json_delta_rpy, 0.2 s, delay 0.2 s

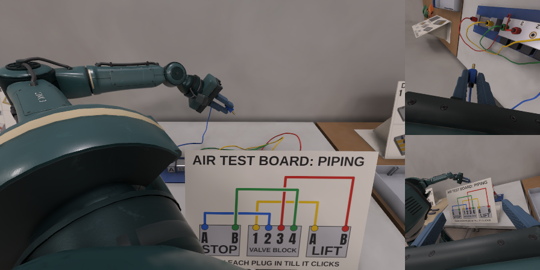R 352 -298 335, 20 98 -10, 96 -21 -16, 110. L 443 456 225, 74 -33 -59, -48 36 -80, 17. Base. Head 55 40. Camera 77 70 543, 43 63 -64, 82 -57 0

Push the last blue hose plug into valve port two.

{"left": {"position": {"x": -11.7, "y": -17.0, "z": 0.7}, "rotation": {"roll": 9.7, "pitch": -2.5, "yaw": -10.6}, "grip": 0.00}}
